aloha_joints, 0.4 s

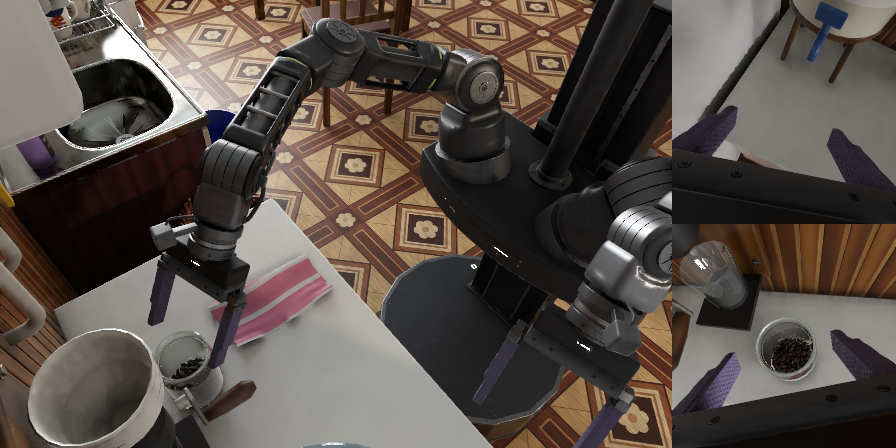R joints 18 60 60 66 102 -57 21, 765 -67 1005, 55 21 -81, 34 -94 -1, 110. L joints -26 -18 -25 135 115 -35 53, 480 311 1040, 61 15 -78, 24 -97 0, 110. Torso joints 537. Camera 785 322 1659, -38 -51 -77, -80 60 0
[-0.461, -0.319, -0.441, 2.364, 2.014, -0.614, 0.931, 1.00, 0.311, 1.051, 1.055, 1.145, 1.779, -0.994, 0.360, 1.00, 0.537]

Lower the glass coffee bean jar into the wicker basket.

[-0.461, -0.320, -0.441, 2.365, 2.014, -0.614, 0.930, 1.00, 0.262, 1.140, 1.020, 1.037, 1.753, -0.960, 0.328, 1.00, 0.537]
